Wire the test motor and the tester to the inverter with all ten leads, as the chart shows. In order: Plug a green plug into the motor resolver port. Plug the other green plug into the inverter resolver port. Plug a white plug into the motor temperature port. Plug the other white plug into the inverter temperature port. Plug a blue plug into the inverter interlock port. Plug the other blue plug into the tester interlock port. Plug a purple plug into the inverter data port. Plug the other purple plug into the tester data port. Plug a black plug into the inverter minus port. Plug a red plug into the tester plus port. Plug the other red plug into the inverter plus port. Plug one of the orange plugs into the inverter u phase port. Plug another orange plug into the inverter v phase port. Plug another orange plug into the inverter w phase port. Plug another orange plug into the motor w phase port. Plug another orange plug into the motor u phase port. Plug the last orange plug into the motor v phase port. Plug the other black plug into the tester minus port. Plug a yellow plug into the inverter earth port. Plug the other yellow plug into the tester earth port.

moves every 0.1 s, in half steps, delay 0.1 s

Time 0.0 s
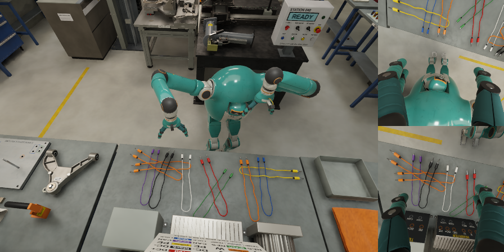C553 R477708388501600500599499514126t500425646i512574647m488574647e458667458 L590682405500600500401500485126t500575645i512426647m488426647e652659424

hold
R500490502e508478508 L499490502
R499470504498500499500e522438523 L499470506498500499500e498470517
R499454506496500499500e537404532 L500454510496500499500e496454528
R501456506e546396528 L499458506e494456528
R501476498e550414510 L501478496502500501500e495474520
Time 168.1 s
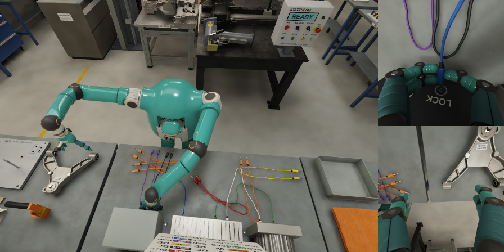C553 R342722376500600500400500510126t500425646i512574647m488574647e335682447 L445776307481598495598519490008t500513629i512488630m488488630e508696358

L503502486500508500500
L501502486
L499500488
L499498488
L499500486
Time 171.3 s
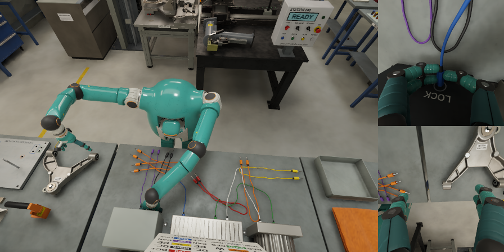C553 R342722376500600500400500510126t500425646i512574647m488574647e335682447 L445776304481598491598518490006t500512627i512490629m488488630e508697358

L500498480t500484490i500514493m500515492
L500496476m500515492
L500498480i500514492
hold
hold
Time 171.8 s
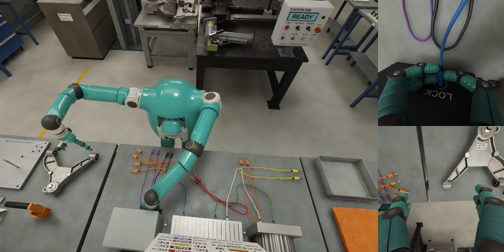C553 R342722376500600500400500510126t500425646i512574647m488574647e335682447 L444776303481598492598518490005t500511628i512490629m488488630e505699359

hold
L501500492t500487494i500511496m500512495
L502500498500500500500t500504509i500495508m500494509
L500500500t500527516i500468517m500470516
L500500500t500536515i500460515m500461514
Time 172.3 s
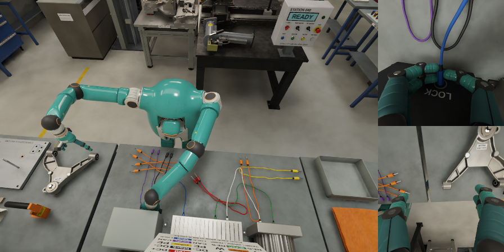C553 R342722376500600500400500510126t500425646i512574647m488574647e335682447 L445776303481598492598518490011t500514633i512487634m488485635e506698359

L499488510t500535508i500466508
L502468522t500519502
L502448542t500507500m500494500
L502438564502504500500t500502500
L498444587502526498500t500501500
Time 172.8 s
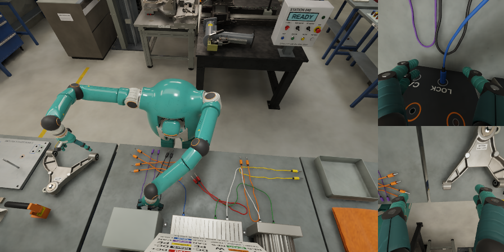C553 R342722376501600500400500510126t500425646i512574647m488574647e335682447 L445768310481598492598519490086t500552645i512448647m488449647e511690357

L493460601502554496500
L491476595501580494500
L489486581501598494500
L489496575499604494500
L489500575497604494500
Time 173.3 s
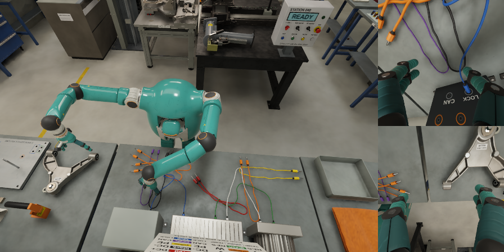C553 R342722376501600500400500510126t500425646i512574647m488574647e335682447 L443760334484599504572514432087t500553645i512448647m488448647e518678357

L487500576497604494500
L487498576496606496500
L489500575496604496500
L489500575494604499500
L489502575494604501500
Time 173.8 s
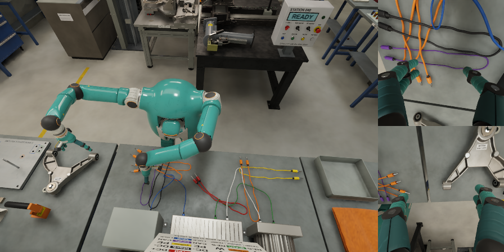C553 R342722376500600500400500510126t500425646i512574647m488574647e335682447 L440760354496599509484509402087t500553645i512448647m488448647e513680358

L491504577494604501500e473494509
L491508577494604501500
L491512575494604503500
L491518573496604504500
L492526571499600506500
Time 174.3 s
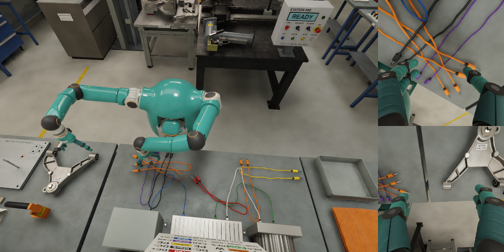C553 R342722376500600500400500510126t500425646i512574647m488574647e335683447 L437762375502600504409503459087t500553645i512448647m488448647e506680360

L493538573499582506500
L494546571498560504500
L497542555500532502500
L499530534500510500500
L499516516
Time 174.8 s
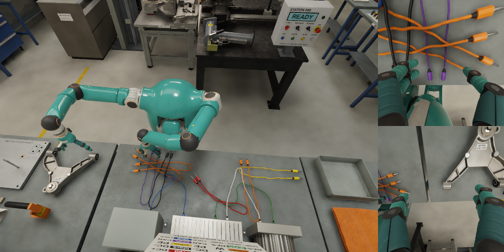C553 R342722376500600500400500510126t500425646i512574647m488574647e335683447 L435772392500600502401500515087t500553645i512448647m488448647e498686362

hold
L500500500
hold
B499500500
B492496500
B480489500
B471484499
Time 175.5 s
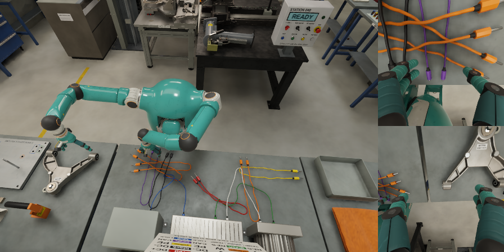C553 R342722376500600501400500510126t500425646i512574647m488574647e335683449 L435773394500600502401500515087t500553645i512448647m488448647e497687364

B472485499
B483491499
hold
hold
hold
